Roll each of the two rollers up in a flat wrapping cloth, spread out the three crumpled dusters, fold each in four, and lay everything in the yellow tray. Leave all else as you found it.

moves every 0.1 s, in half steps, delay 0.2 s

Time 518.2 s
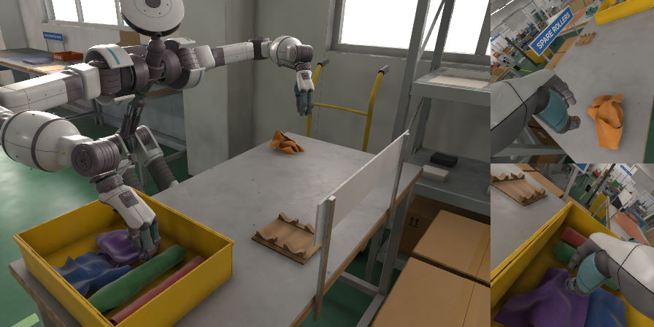C525 R431644430498600502578503438024t521536653i530580655m506582655e306575490 L557612628500600500479500598030t522467653i530417654m506417654e513563759

R500498498498500498500
hold
hold
hold
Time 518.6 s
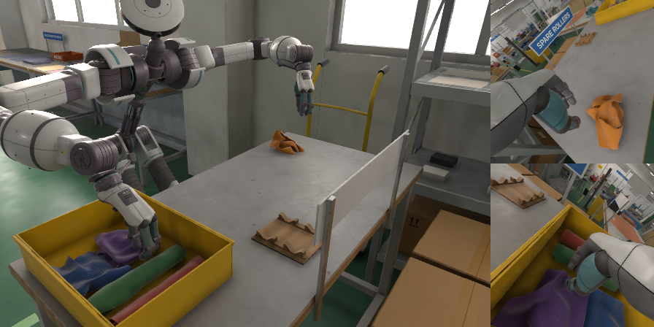C525 R431643429500600500578500438023t521537653i530580655m506580655e305575490 L557612628500600500479500598030t522467653i530417654m506417654e513563759

R502486500
R502472498
R496458497
R486450496
R474442496
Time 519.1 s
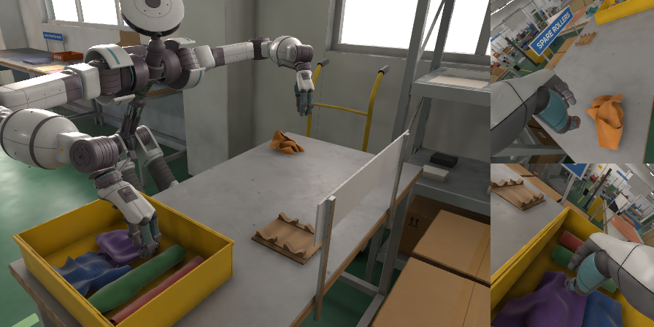C525 R431640429500600500578500438022t521537653i530580655m506580655e305575490 L557612628500600500479500598030t522467653i530417654m506417654e513563759

R464442497
R454450498
R448458499
R448468499
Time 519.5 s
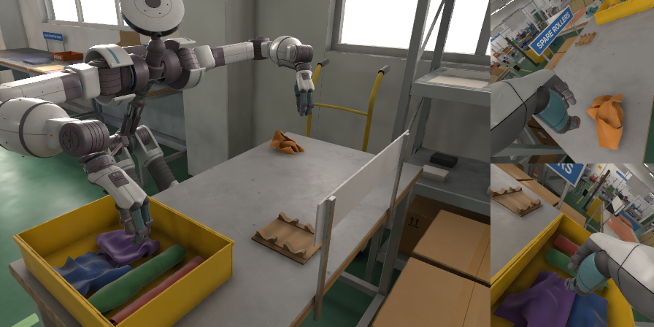C525 R426629428500600500578500438022t521537653i530580655m506580655e301573492 L557612628500600500479500598030t522467653i530417654m506417654e513563759

R454474500
R466484499
R478490499
R490496499
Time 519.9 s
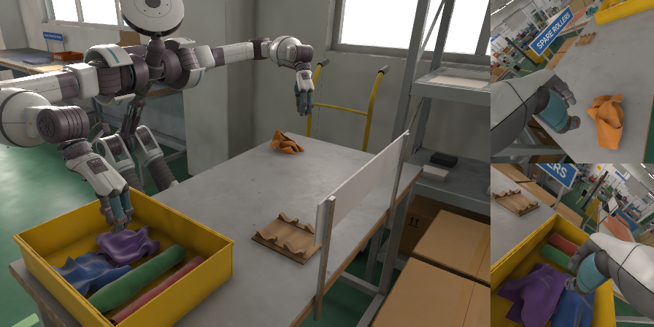C525 R416622428500600500578500438022t521537653i530580655m506580655e293572497 L557612628500600500479500598030t522467653i530417654m506417654e513563759

hold
R500500500
hold
R500500502500498500500
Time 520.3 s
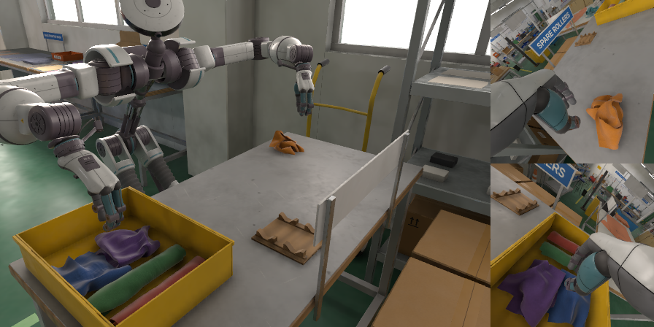C525 R413621428500600500578500438022t521537653i530580655m506580655e291571498 L557612628500600500479500598030t522467653i530417654m506417654e513563759

R498500502500494500500
R495502503500488500500
R491502507500480500500
R488504511500474500500
R486502510500470500500
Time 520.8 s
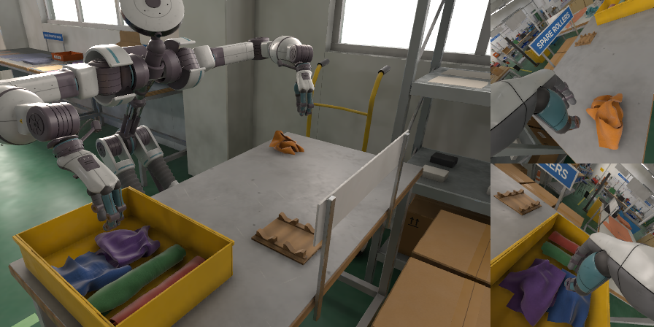C525 R413621428500600500580500440022t521537653i530580655m506580655e291571498 L557612628500600500479500598030t522467653i530417654m506417654e513563759

R484504510500466498500
R484504512502466498500
R486504512502466500500
R488504513502466500500
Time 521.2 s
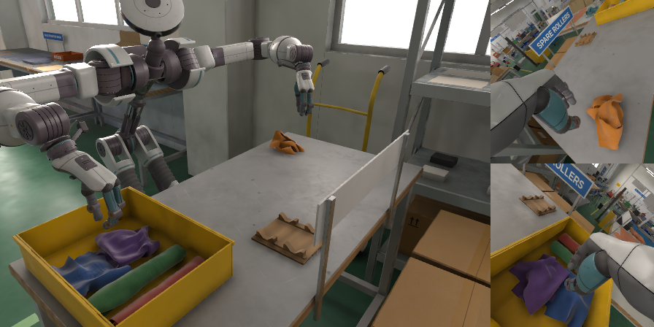C525 R410621430500600499592500460022t521537653i530580655m506580655e289571499 L557612628500600500479500598030t522467653i530417654m506417654e513563759

R486504512502466500500
R484504512500466500500
R486504512500466500500
R486506512502466500500
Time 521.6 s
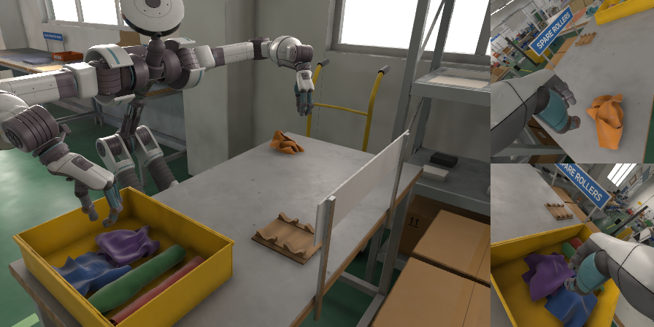C525 R407622433500600500599500484022t521537653i530580655m506580655e289571500 L557612628500600500479500598030t522467653i530417654m506417654e513563759

R486508514502466500500
R483512518502466500500
R481516520500466500500
R481520522500466500500
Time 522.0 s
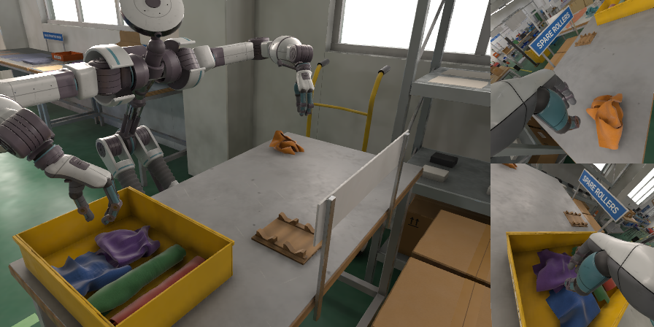C525 R404623436500600500600500509022t521537653i530580655m506580655e290572499 L557612628500600500479500598030t522467653i530417654m506417654e513563759

R481524524502466502500
R481526524502466502500
R481528524502468500500
R483532520500474500500
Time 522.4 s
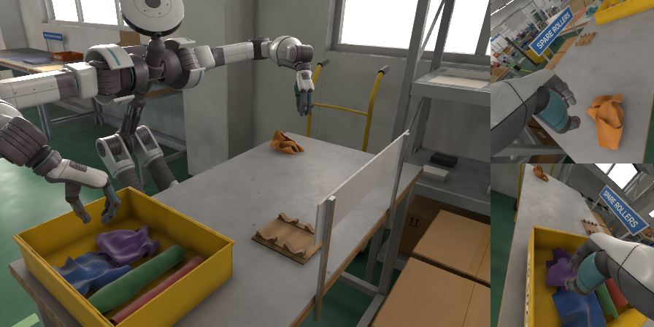C525 R400627440500600500594500533022t521537653i530580655m506580655e290572499 L557612628500600500479500598030t522467653i530417654m506417654e513563759

R486534514500480502500
R493530509502488502500
R500524502
R500514500500500500500
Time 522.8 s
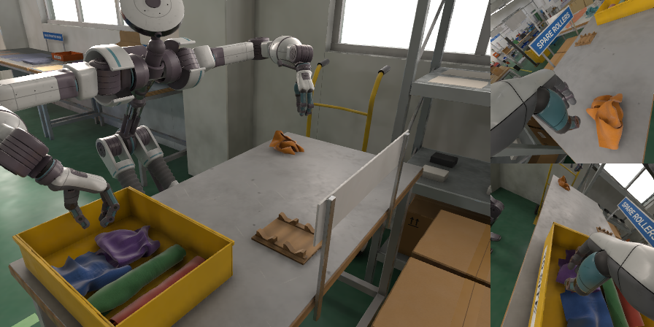C525 R396634444500600499586500551022t521537653i530580655m506580655e290573499 L557612628500600500479500598030t522467653i530417654m506417654e513563759

hold
hold
hold
R502504500500498500500
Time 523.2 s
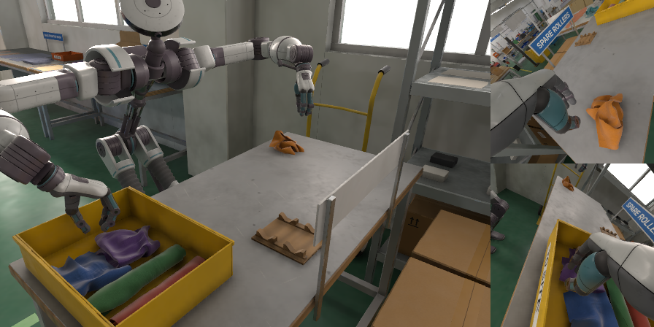C525 R396637444500600500585500552022t521537653i530580655m506580655e291573498 L557612628500600500479500598030t522467653i530417654m506417654e513563759

R502508500502496498500
R500514500502494498500
R500518500502492498500
R500522500500492498500
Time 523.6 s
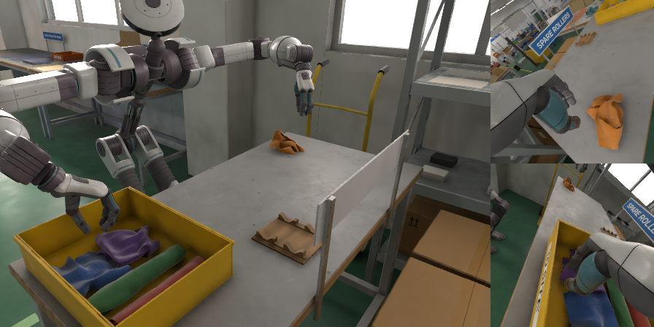C525 R396638445500600500584500554022t521537653i530580655m506580655e291573498 L557612628500600500479500598030t522467653i530417654m506417654e513563759

R500526500500492498500
R500528500502492498500
R500530500502492498500
R500526500
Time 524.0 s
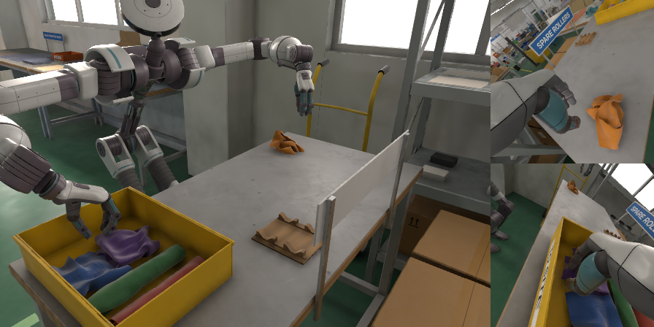C525 R396642445502600501581498558022t521537653i530580655m506580655e293574497 L557612628500600500479500598030t522467653i530417654m506417654e513563759

R500522500
R500516500
R500510500
R500506500
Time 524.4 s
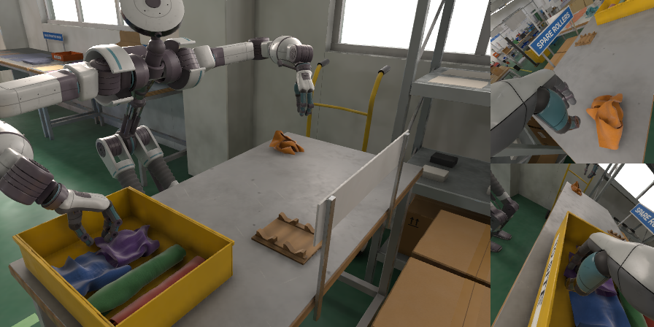C525 R396648445502600502579497561022t521537653i530579655m506580655e294575496 L557612628500600500479500598030t522467653i530417654m506417654e513563759

hold
hold
hold
Rt500503500i500496500m500496500
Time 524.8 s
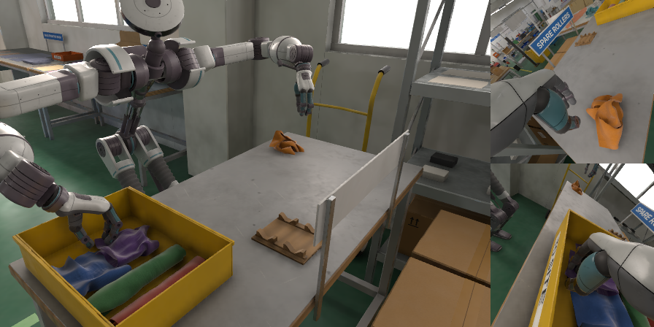C525 R396649445503600502579497561022t521537653i530579655m506579655e295576496 L557612628500600500479500598030t522467653i530417654m506417654e513563759

Rt500504500i500495500m500495500
Rt500504500i500495500m500495500
Rt500504500i500494500m500495500
Rt500504500i500494500m500495500
Rt500504500i500494500m500495500
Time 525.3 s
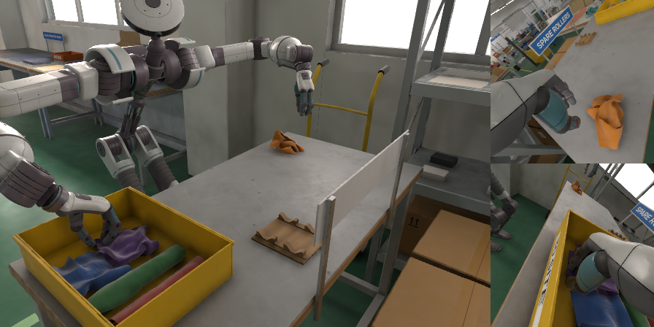C525 R396649445503600502579497561013t522541653i530575655m506574655e295576496 L557612628500600500479500598030t522467653i530417654m506417654e513563759

Rt500504500i500493500m500495500
Rt500505500i500492499m500494500
Rt500506500i500491499m500494500
Rt500502499i500497498m500494499
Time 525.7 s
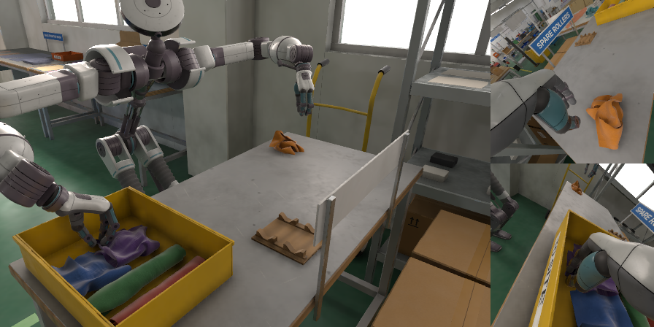C525 R396649445503600502579497561006t522543654i530571656m506568655e295575496 L557612628500600500479500598030t522467653i530417654m506417654e513563759

Rt501507498i500493498m500498499
Rt502518494i499487495m500495497
Rt503528490i499481493m500493496
Rt503527489i499482492m501491495
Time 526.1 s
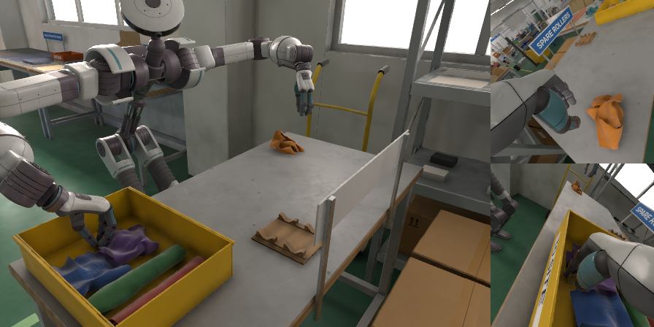C525 R396649445502600502579497561000t521547653i530564655m506563654e295576496 L557612628500600500479500598030t522467653i530417654m506417654e513563759

hold
Rt504524490
hold
hold
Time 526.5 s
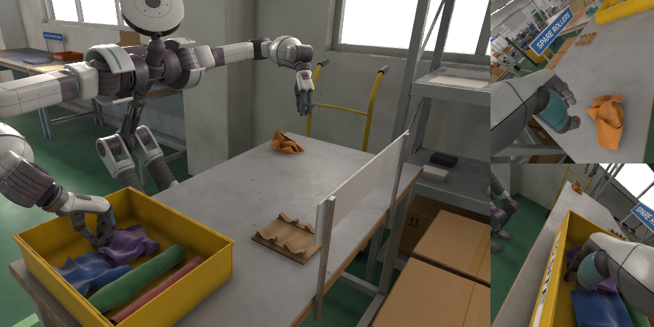C525 R396649445502600502579497561000t519552652i527562654m506560653e295576496 L557612628500600500479500598030t522467653i530417654m506417654e513563759

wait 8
R500490500
R500480500
R500472500
R500474500
R500484500
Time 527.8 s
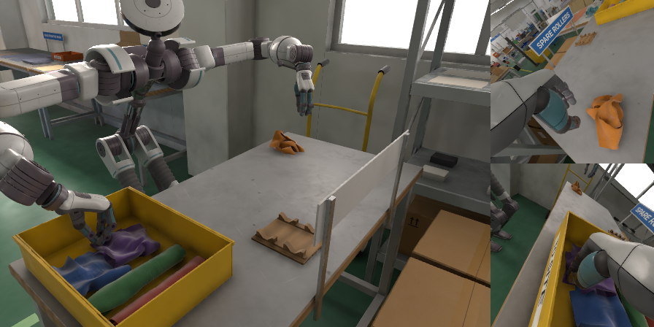C525 R396647445502600502579497561000t518551652i526562654m506560653e294575496 L557612628500600500479500598030t522467653i530417654m506417654e513563759

hold
Rt505519493i503487494m500497498
hold
Rt505520492
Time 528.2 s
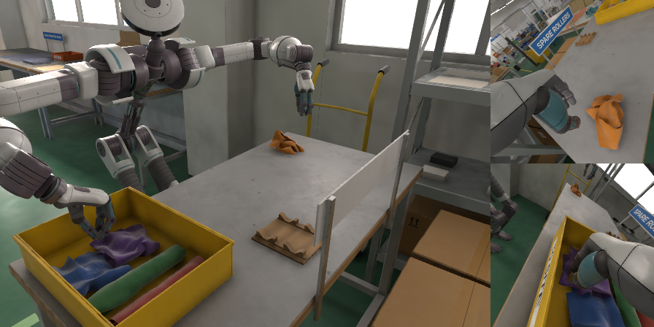C525 R396644445502600502579497561000t518551652i526562654m506560653e294575496 L557612628500600500479500598030t522467653i530417654m506417654e513563759

Rt503515494i499489495m500498499
Rt502508496i499494497m499500500
Rt501501499i500498499m499502501
R502500500t501499499i500500499m499504501
R504498503t500493500i501507500m500509501
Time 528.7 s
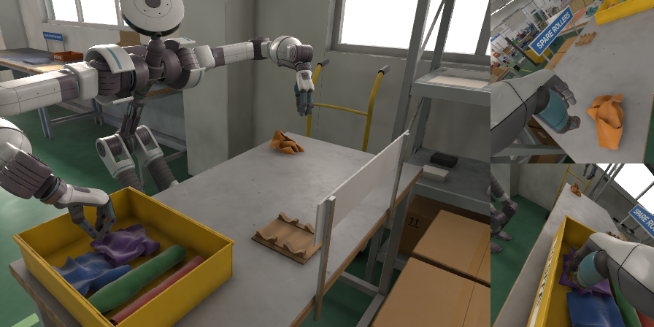C525 R396644445502600502579497561000t520553652i530564654m506561653e294575496 L557612628500600500479500598030t522467653i530417654m506417654e513563759

R505496507498498500500t500486501i502516502m500511501
R507494509498498502500t500486502i500514502m500513501
R507492509498498502500t501491501i499508500
R509492509500496502500m500504500
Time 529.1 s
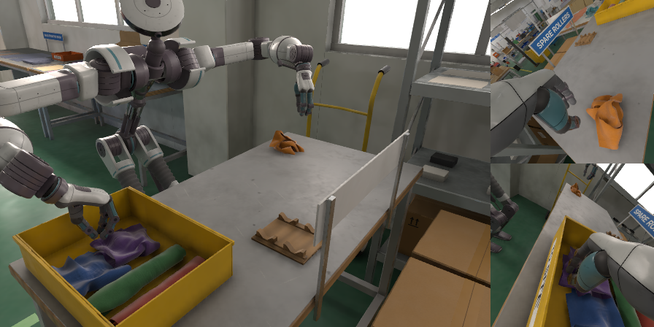C525 R396644445502600502579497561000t520548651i531568654m505568654e294575496 L557612628500600500479500598030t522467653i530417654m506417654e513563759

R509494509500496502500t501500500i499500499
R509496507498498502500m501500500
R507496507498498502500i500499500
R505496505
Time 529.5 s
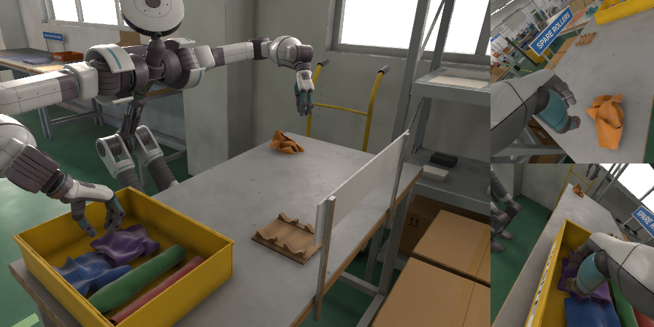C525 R398642447501600501578499563021t521537653i531579655m505578655e294575496 L557612628500600500479500598030t522467653i530417654m506417654e513563759

Ri500499500
Rt500501501m500499500
hold
R500500502
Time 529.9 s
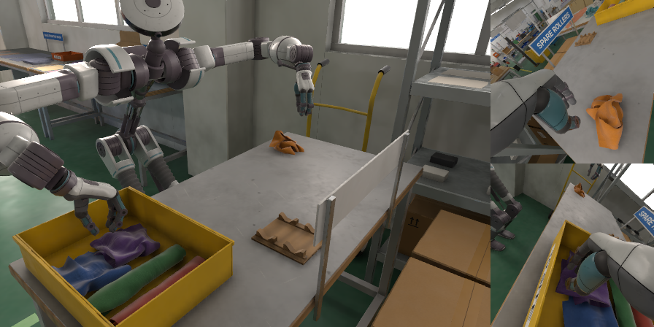C525 R399641448500600500577500564020t521537653i530578655m506578655e295575496 L557612628500600500479500598030t522467653i530417654m506417654e513563759

hold
R498502500
R498504498500496500500
R496510497500494500500
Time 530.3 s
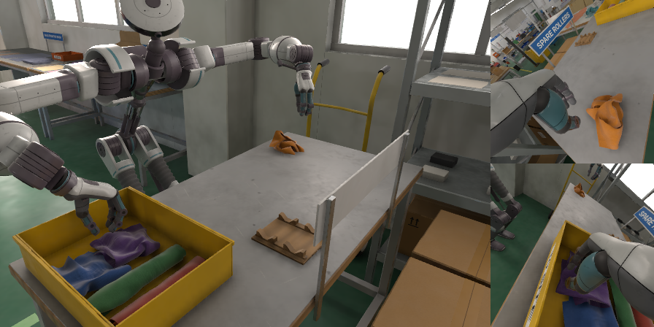C525 R399641448500600500577500564019t521538654i530578655m506577655e295575496 L557612628500600500479500598030t522467653i530417654m506417654e513563759

R494514499500492500500
R492518499500490500500
R492522499500488500500
R492526497500490500500
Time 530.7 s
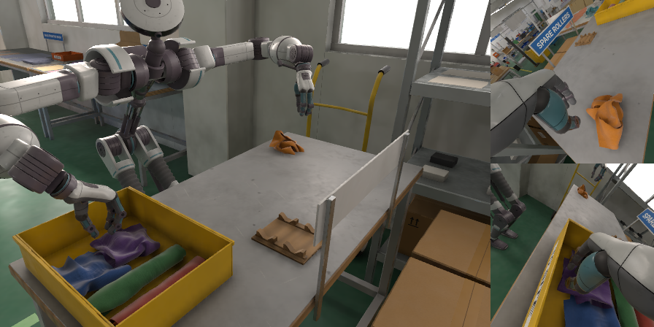C525 R398644448500600500574500567019t521538654i530578655m506577655e295575496 L557612628500600500479500598030t522467653i530417654m506417654e513563759

R496526497
R498520498
R498514500500500502500
R498508500m500501500
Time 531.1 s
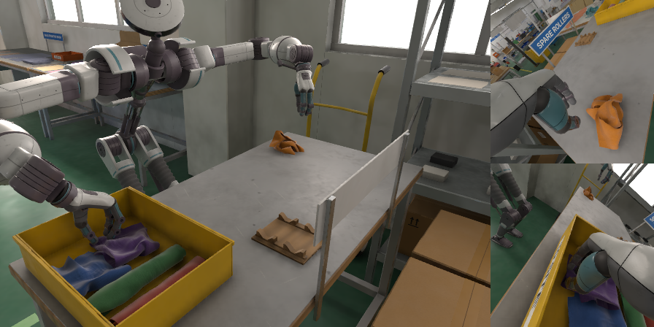C525 R397648448500600500570500571019t521538654i530578655m506577655e297576495 L557612628500600500479500598030t522467653i530417654m506417654e513563759

hold
Rt501500499i499500500
hold
hold
Rt500499500
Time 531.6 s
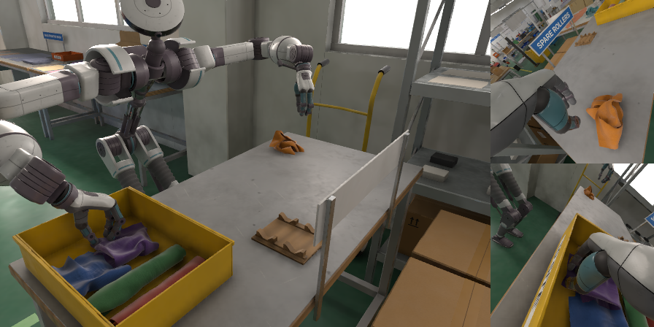C525 R397649448500600500570500571018t521539653i530577654m506577654e297576495 L557612628500600500479500598030t522467653i530417654m506417654e513563759

Rt500503500i500497500m500497500
Ri501496500m500495500
hold
Rt500503500i500496500m500495500
Ri500496500m500495500
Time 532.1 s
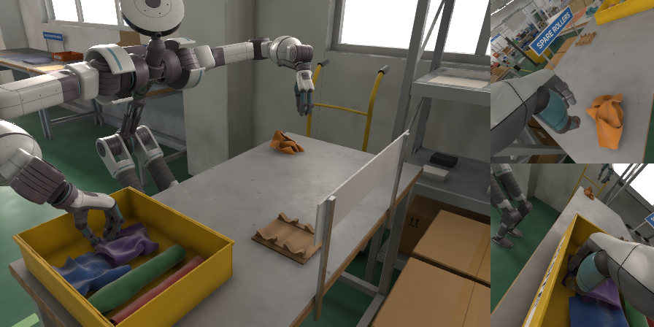C525 R397649448500600500570500571014t522541653i530575654m506575654e297576495 L557612628500600500479500598030t522467653i530417654m506417654e513563759

Rt500503500m500495500
Rt500503500i500496500m500495500
Rt500504500i500496500m500495500
Rt500504500i500496500m500494500
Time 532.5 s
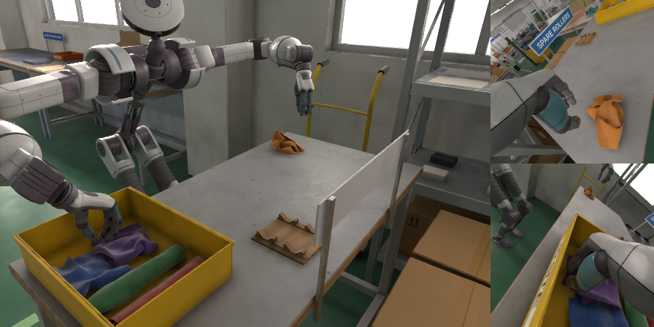C525 R397649448500600500570500571007t522543653i530570654m506569655e297576495 L557612628500600500479500598030t522467653i530417654m506417654e513563759

Rt500505500i500495500m500499500
Rt500501500i500495500m500500499
Ri500494499
Rt500509498i500495498m500496499
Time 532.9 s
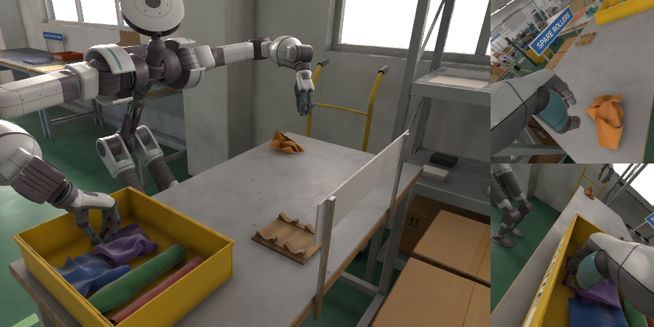C525 R397649448500600500570500572001t522544654i530567655m506566655e297576495 L557612628500600500479500598030t522467653i530417654m506417654e513563759

Rt501520493i499490495m500493497
Rt502529489i499484492m501490496
Rt503529488i499482492m501492496
Rt503527489
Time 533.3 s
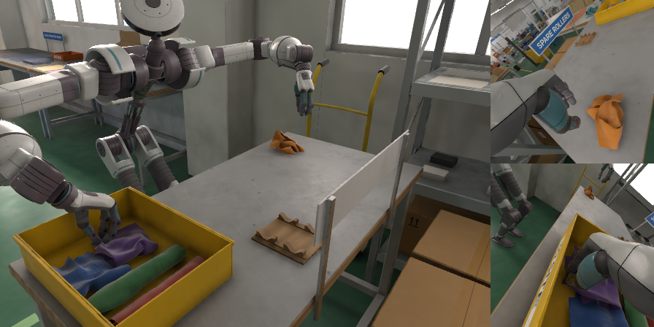C525 R397649448500600500570500571000t522547653i530564655m506563654e297576495 L557612628500600500479500598030t522467653i530417654m506417654e513563759

hold
Rt503527489
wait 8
R502502498
R502496498
R503488496
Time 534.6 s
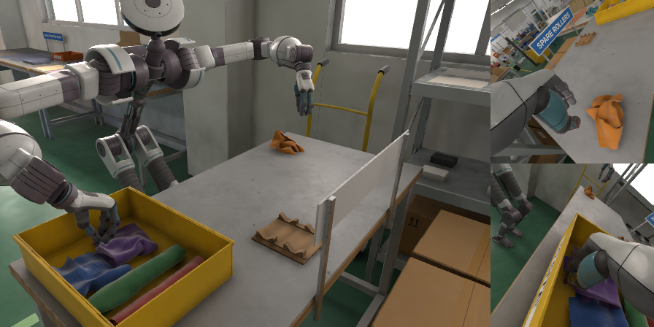C525 R397649448500600500570500571000t521549653i531562654m506562653e297576495 L557612628500600500479500598030t522467653i530417654m506417654e513563759

R501480494
R501476490
R504478486500498500500
R506480483
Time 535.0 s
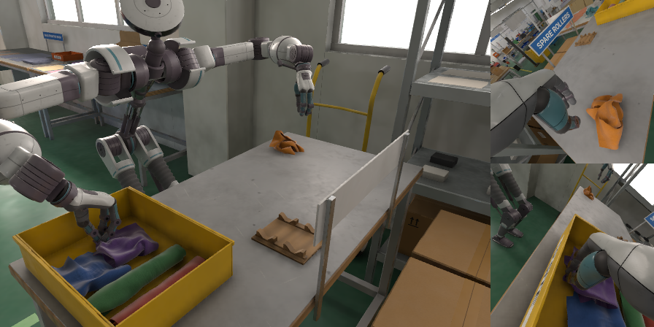C525 R397647447500600500570500571000t521549653i531562654m506562653e297576494 L557612628500600500479500598030t522467653i530417654m506417654e513563759

R507482481500498500500
R507482477500498500500
R507486477500496500500
R507490475e524498487
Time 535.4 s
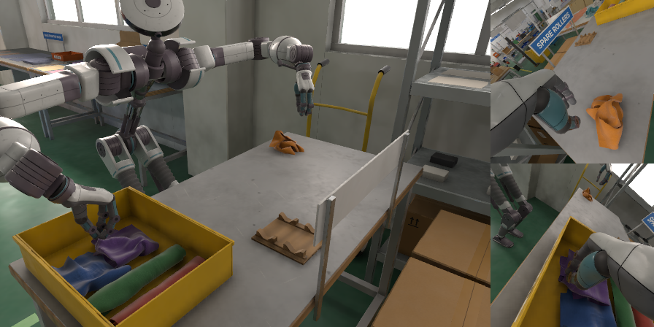C525 R398643443500600500569500572000t521549653i531562654m506562653e300577493 L557612628500600500479500598030t522467653i530417654m506417654e513563759

R507496477500498500500e524498487
R507500479e517500492
R506508483e520504489
R504506486
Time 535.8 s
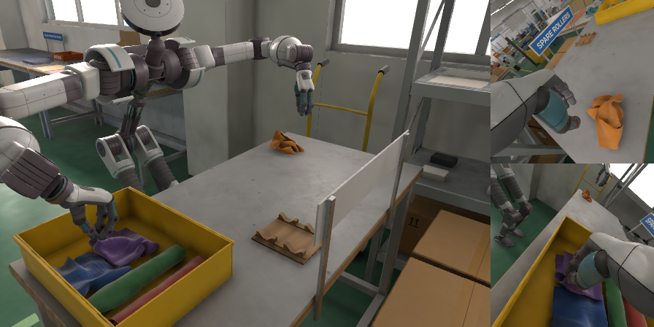C525 R400640438500600500568500574000t521549653i531562654m506562653e304577491 L557612628500600500479500598030t522467653i530417654m506417654e513563759

R501504490
hold
hold
hold
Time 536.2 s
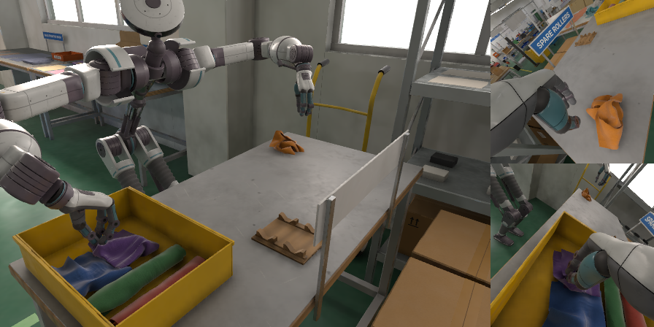C525 R401641436500600500568500574000t521549653i531562654m506562653e307577489 L557612628500600500479500598030t522467653i530417654m506417654e513564759

R506490499500502500500
R515478496500504500500
R523466495500506500500
R527458496500508500500
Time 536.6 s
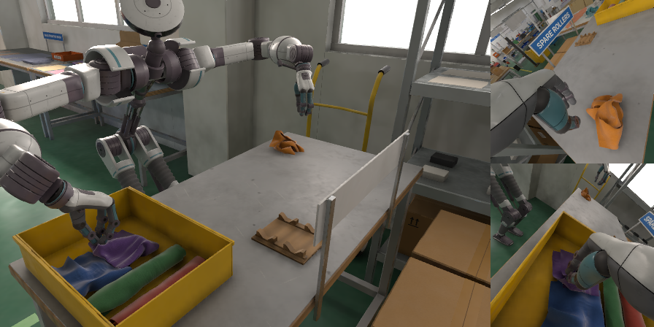C525 R401640435500600500568500573000t521549653i531562654m506562653e307577489 L557612628500600500479500598030t522467653i530417654m506417654e513564759

R529450494500512500500
R531446494500514500500
R529442494500514500500
R527442494500514500500
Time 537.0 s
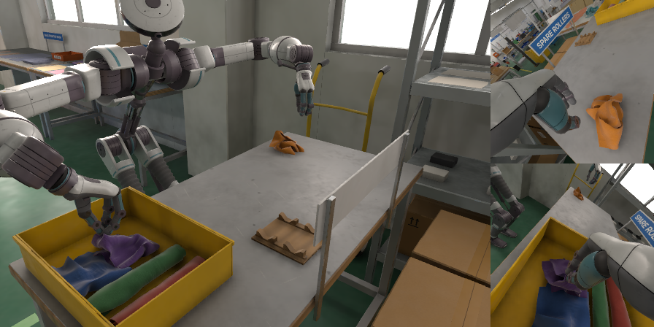C525 R407631434500600500573500568000t521549653i531562654m506562653e310576488 L557612628500600500479500598030t522467653i530417654m506417654e513564759

R525440493500516500500
R525440495500518500500
R523438495500520500500e504484499
R523440495500518500500e504478499
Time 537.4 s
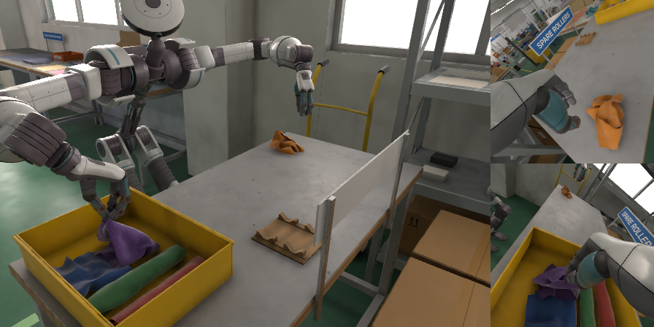C525 R413618433500600500580500560000t521549653i531562654m506562653e312575487 L557612628500600500479500598030t522467653i530417654m506417654e513564759

R523438495498518500500e506480497
R521442495498518500500
R519438497500518498500
R516438498500518498500
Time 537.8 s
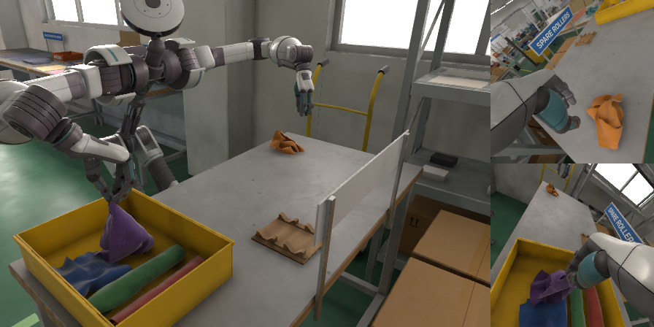C525 R418606432499600500588501548000t521550653i531562654m506562653e314571487 L557612628500600500479500598030t522467653i530417654m506417654e513564759

R514436500500520500500
R512434504500520500500
R507436505500518500500
R505436505498518500500
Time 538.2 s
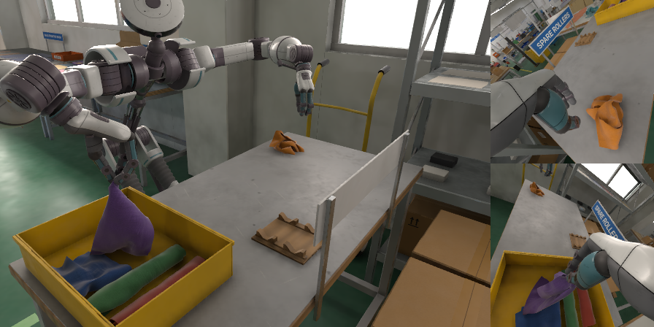C525 R421592432500600500593500536000t521550653i531562654m506562653e315569486 L557612628500600500479500598030t522467653i530417654m506417654e513564759

R503436505500518500500m500493497
R503436506500518500500e504478501
R505436507500518500500
R505434507498520500500i497483492
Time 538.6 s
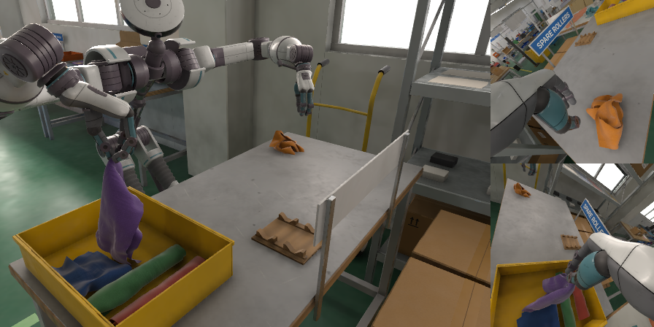C525 R422579433500600500597500523000t521550653i531562654m506561653e315566486 L557612628500600500479500598030t522467653i530417654m506417654e513564759

R505436507500518500500
R507436507500518500500t504526489
R509438507500516500500
R509438509500516500500
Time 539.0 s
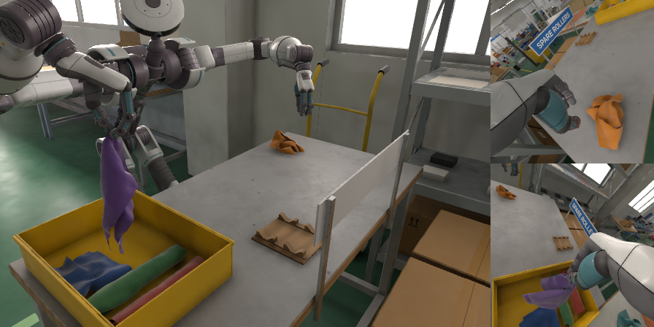C525 R423565434500600500599500510000t519550652i525564654m505561653e316562486 L557612628500600500479500598030t522467653i530417654m506417654e513563759

R511436512500516500500e514474498
R510436514500514500500e512472500
R512436516498514500500i503481492
R512440514498514500500
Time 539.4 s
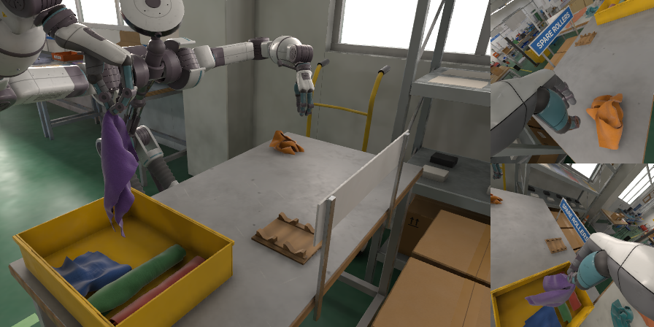C525 R425554436500600500600500499000t519550652i526564654m505561653e320558485 L557612628500600500479500598030t522467653i530417654m506417654e513563759

R511448512500512500500
R509454509500510500500
R507466507500508500500
R503476506500506500500t505527489
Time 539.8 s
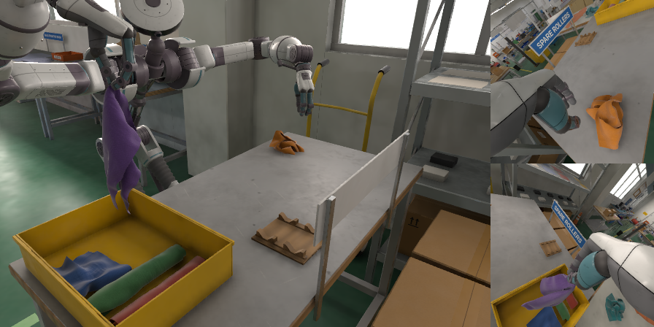C525 R427540439500600500599500489000t519550653i526564654m505561653e323553485 L557612628500600500479500598030t522467653i530417654m506417654e513563759

R502488502
hold
hold
hold
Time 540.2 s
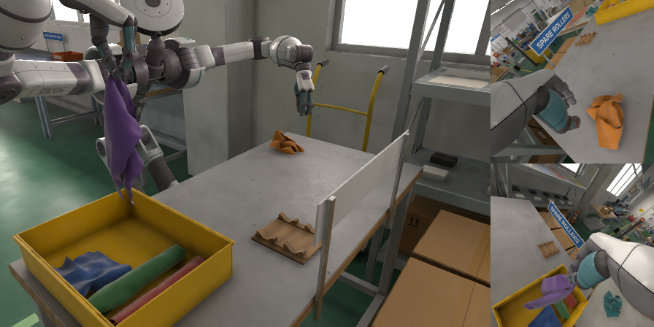C525 R428536440500600500599500486000t519550653i526564654m505561653e325551485 L557612628500600500479500598030t522467653i530417654m506417654e513563759

Rm502493496
hold
hold
hold
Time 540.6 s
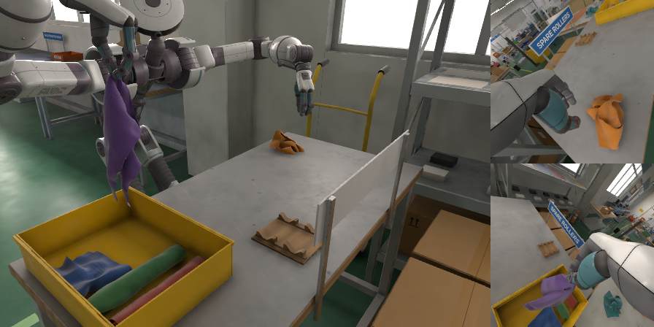C525 R428536440500600500599500486000t520550653i526564654m506561653e326551485 L557612628500600500479500598030t522467653i530417654m506417654e513563759

Rm500492496
hold
hold
hold
